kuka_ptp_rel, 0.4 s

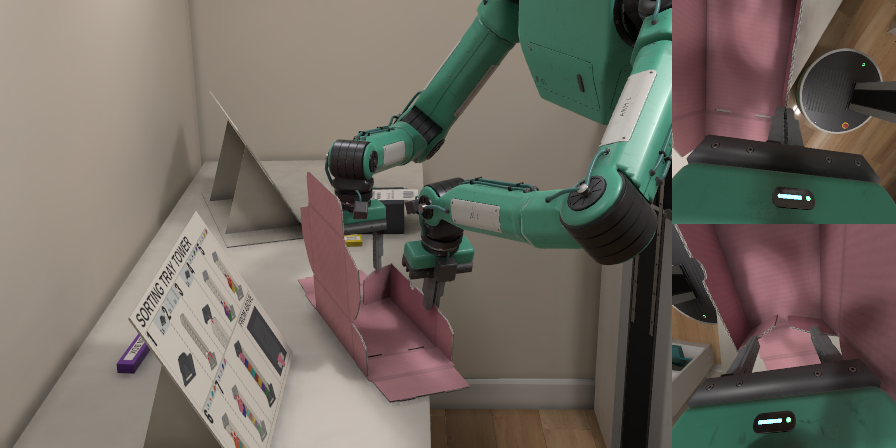R joints 27 25 -51 102 36 -100 -39, 485 -122 83, 0 -1 -100, 100 2 0, 76. L joints 49 37 -91 113 52 -63 -11, 406 63 76, 2 -28 -96, -100 0 -2, 3. Torso joints 810. Base. Camera 1017 1600 812, -26 -90 -34, -96 29 -3

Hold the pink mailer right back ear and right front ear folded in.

R: PTP_REL {A1 0.02, A2 -0.16, A3 -0.11, A4 0.02, A5 -0.10, A6 -0.07, A7 0.16}
R: GRIP(76.5)
L: PTP_REL {A1 -0.02, A2 0.04, A3 -0.01, A4 0.08, A5 -0.06, A6 -0.01, A7 0.05}
L: GRIP(0.0)
